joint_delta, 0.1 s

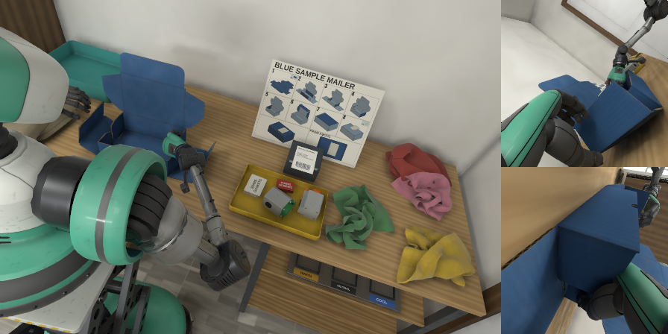R joints 10 36 -26 110 40 -30 -80, 534 -128 40, 86 -8 -50, 6 100 -5, 0, tips 16 42 123, 21 56 125, 4 55 125, -12 55 121, -27 54 109. L joints 27 33 -5 72 117 -83 -101, 521 214 106, 30 -69 -66, 5 70 -71, 56, tips 15 -3 125, 21 -74 126, 4 -74 126, -13 -75 122, -28 -77 109. Torso joints 255. Base. Camera -229 -397 854, 67 1 -75, 17 -98 14

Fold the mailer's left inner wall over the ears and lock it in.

R493501493485498533482500t501518492i499490496m500496498r500499500l500501500 L502500498498499500501491t500492499i500502500m500502500r500502500l500502500 B500500500
